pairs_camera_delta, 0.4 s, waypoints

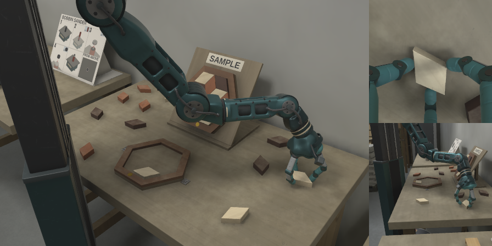R 355 160 1121, 4 86 52, -93 -16 33, 52, tips 0 -35 152, 30 17 152, -29 17 153. Base. Camera 747, -4 -86 -51

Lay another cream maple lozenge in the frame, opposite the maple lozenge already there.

position x=-1 y=-2 z=-1 grip=-19 thumb thumb_x=+0 thumb_y=+8 thumb_z=-2 index index_x=-11 index_y=-6 index_z=-4 middle middle_x=+11 middle_y=-7 middle_z=-4
